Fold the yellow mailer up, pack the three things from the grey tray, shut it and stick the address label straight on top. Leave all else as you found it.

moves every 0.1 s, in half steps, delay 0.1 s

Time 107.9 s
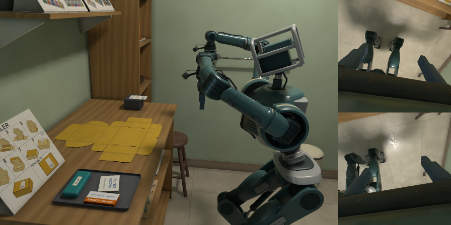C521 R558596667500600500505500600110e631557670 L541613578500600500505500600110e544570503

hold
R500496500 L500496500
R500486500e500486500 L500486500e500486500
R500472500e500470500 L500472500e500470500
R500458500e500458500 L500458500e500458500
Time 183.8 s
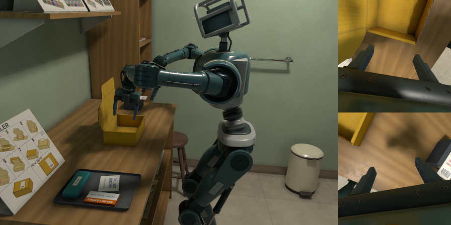C521 R470629661466594504443476578086e534570717 L449628571483598501598517491086e482562499

hold
hold
hold
L495506477502500498497
L487512450501500494497
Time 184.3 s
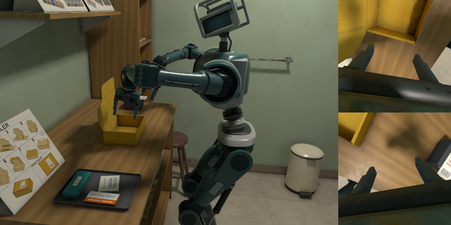C521 R470629661466594504443476578086e534570717 L450628570483598501598517491086e483562497

L477520415500500490500
L469522392499500486500e534516441
L468526376499500486500e541514437
L470526369499498486500e541516444
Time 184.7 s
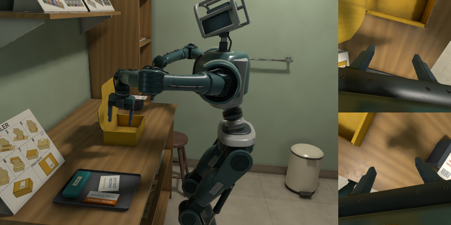C521 R470629661466594504443476578086e534570717 L443633548492600501599508491083e490566485

L481522369497494488500e545516445
L492516375498490490500e546516449
L508510383499486494500e554512447
L520508387499482496500e563508445
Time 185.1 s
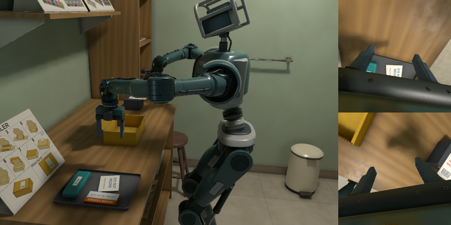C521 R470629661466594504443476578086e534570717 L441636524499600500600501496083e500569474

L528510389500480498500e566508448
L529514391500480500500
L519524403498484500500
L510536418498490500500
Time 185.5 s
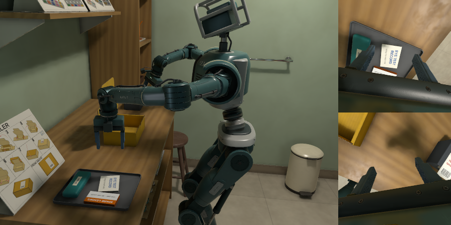C521 R470629661466594504443476578086e534570717 L447639501500600501600500510083e513572464

L500540434
L496538448
L497524470500500500500
hold
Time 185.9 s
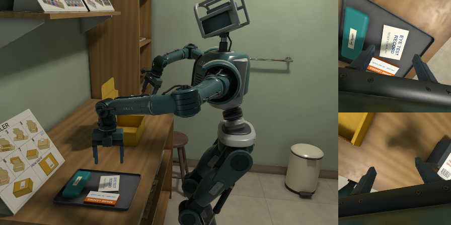C521 R470629661466594504443476578086e534570717 L447646488500600500599500512083e516574463

hold
hold
hold
L500522500500500500503
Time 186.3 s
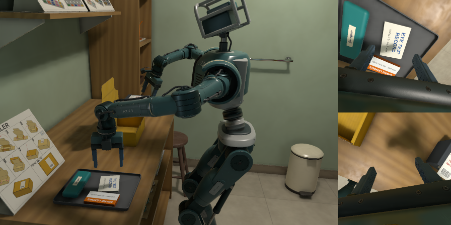C521 R470629661466594504443476578086e534570717 L447647488500600500599500512083e516574463

L500546498
L499560496
L500558498
L500552498e485506507
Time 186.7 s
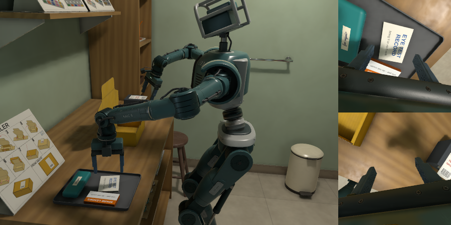C521 R470629661466594504443476578086e534570717 L447656487500600500599500512086e514577464

L500546500
L498540500
L500536500
L500520498
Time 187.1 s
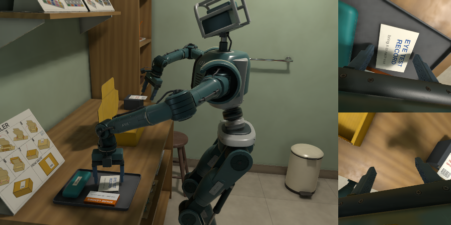C521 R470629661466594504443476578086e534570717 L447666487500600500599500512086e511578465

hold
hold
L502506500500500500483
hold
hold
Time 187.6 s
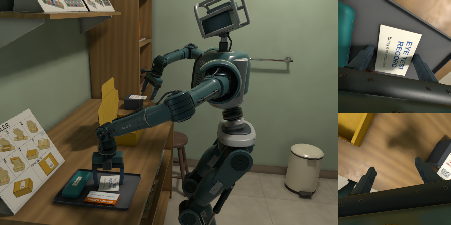C521 R470629661466594504443476578086e534570717 L447667487500600500599500512076e511578465

L500506500
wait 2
L500502500500500500494
L500488500
L500466500
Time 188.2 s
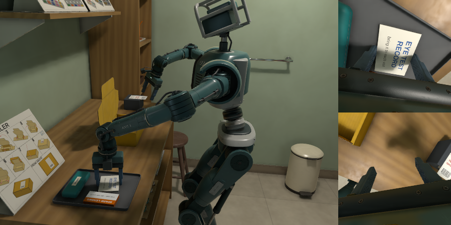C521 R470629661466594504443476578086e534570717 L447667487500600500599500512074e512578465

L498436500
L500420500
L500424500
L500438500
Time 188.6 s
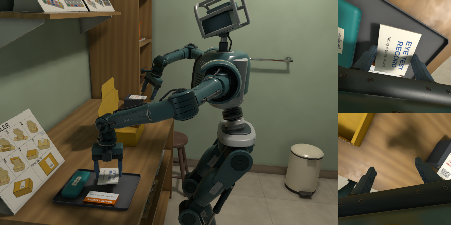C521 R470629661466594504443476578086e534570717 L447652487500600500599501513074e516575463

L500464500
L500488500
hold
hold
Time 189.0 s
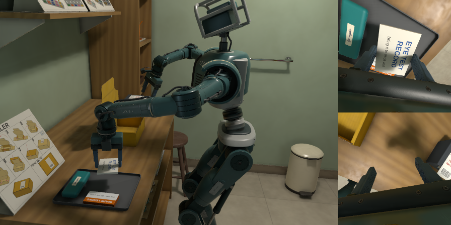C521 R470629661466594504443476578086e534570717 L447647487500600500599500513074e516574463

L501482524
L503462551500502500500
L498452580500506500500e473478516
L491456605500510498500
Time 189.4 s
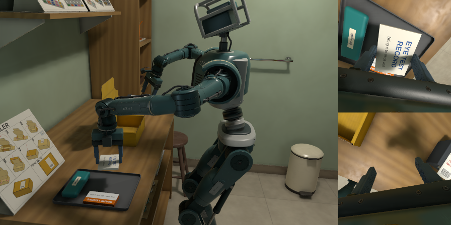C521 R470629661466594504443476578086e534570717 L447642494500600500599501512074e514572464

L478470630500518498500
L469486644500524500500
L475496643502522500500e419486569
L485498635502516500500
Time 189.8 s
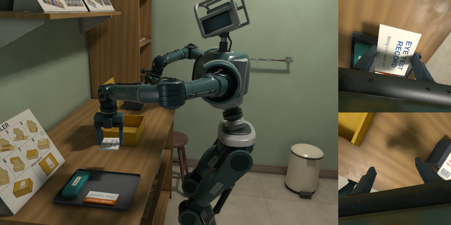C521 R470629661466594504443476578086e534570717 L442637522500600499600500498074e498569476

L498500617
L508502607
L512502616e452498568
L512502637500502500500e445492592
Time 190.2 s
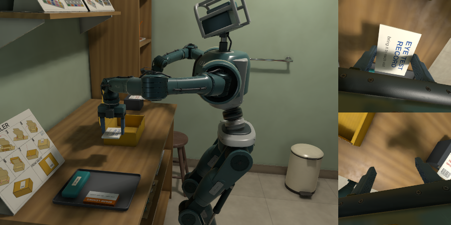C521 R470629661466594504443476578086e534570717 L443637550500600500600500493074e486568490

L511502656e444494613
R500500502 L510502662e450504624
L509502656e461504628
L509506641
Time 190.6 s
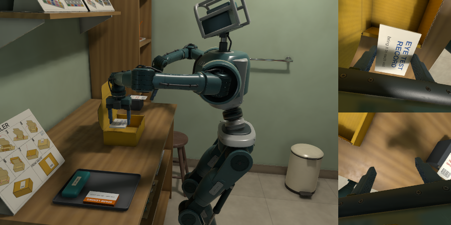C521 R470629661466594504443476578086e534570717 L445637579501600499600499492074e476568516

L506520609
L504540579
L501568539
L499586515
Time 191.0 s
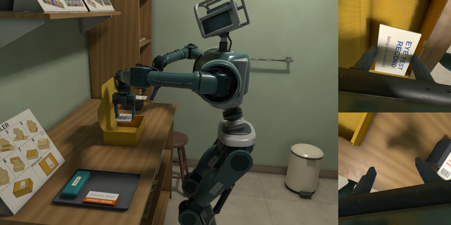C521 R470629661466594504443476578086e534570717 L446643600501600500600499492074e474574532

L498594500e501546514
L500588500500500502500
L500572500
L500554498
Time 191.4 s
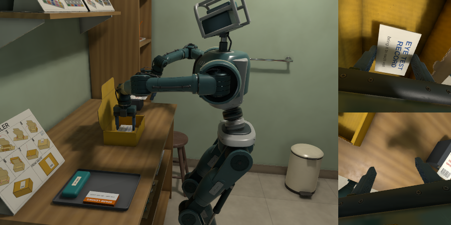C521 R470629661466594504443476578086e534570717 L446662601500600500600500492074e474583535

L500528498
hold
hold
L500502500500500500513
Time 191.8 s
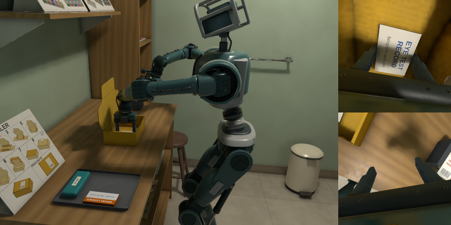C521 R470629661466594504443476578086e534570717 L446667601500600500600500492074e474585536

hold
hold
hold
L502500500
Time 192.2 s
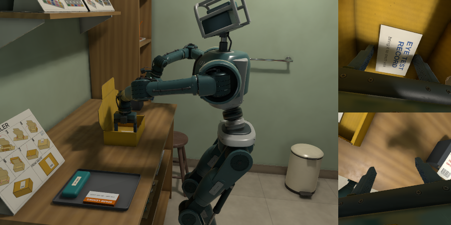C521 R470629661466594504443476578086e534570717 L446667601500600500600500492087e474585536

L502482500
L500458500
L498426500
L500406498e495444487
